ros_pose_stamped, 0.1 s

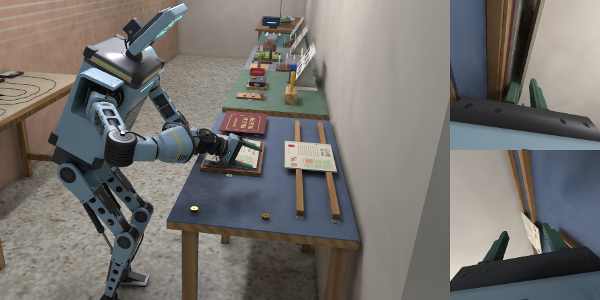R 652 -257 121, 88 31 -36, -37 -1 -93, 70. L 470 -5 52, 99 -6 -10, 10 -1 100, 20. Base. Camera 732 -1765 778, -12 92 -39, 99 14 4
right_pose: {position: {x: 0.6517, y: -0.2574, z: 0.1205}, orientation: {x: -0.645, y: 0.514, z: -0.303, w: 0.478}}
right_gripper: {position: 0.0700}
left_pose: {position: {x: 0.4698, y: -0.0054, z: 0.0524}, orientation: {x: 0.540, y: 0.507, z: 0.459, w: 0.490}}
left_gripper: {position: 0.0200}
base: {forward: 0.0000, left: 0.0000, turn_left: 0.000}

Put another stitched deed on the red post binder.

right_pose: {position: {x: 0.6515, y: -0.2576, z: 0.1207}, orientation: {x: -0.645, y: 0.514, z: -0.303, w: 0.478}}
left_pose: {position: {x: 0.4576, y: -0.0211, z: 0.0524}, orientation: {x: 0.541, y: 0.507, z: 0.459, w: 0.490}}
left_gripper: {position: 0.0198}
base: {forward: 0.0001, left: -0.0002, turn_left: 0.000}
